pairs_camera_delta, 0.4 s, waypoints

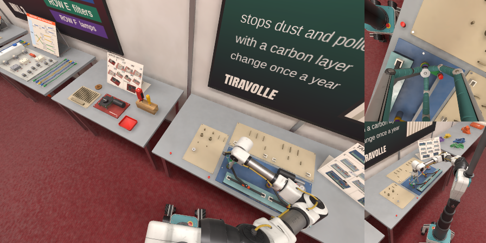R 336 292 1130, 0 55 83, 53 -70 47, 20, tips 0 -15 198, 15 7 198, -14 11 199. Base. Camera 1180, 0 -55 -83

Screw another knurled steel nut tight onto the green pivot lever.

position x=+1 y=+1 z=+0 rotation rx=+0.0 ry=+1.1 rz=+1.3 grip=-15 thumb thumb_x=+0 thumb_y=+12 thumb_z=-4 index index_x=-23 index_y=-3 index_z=-8 middle middle_x=+17 middle_y=-22 middle_z=-10 | base forward=+0 left=+0 turn_left=+0.0
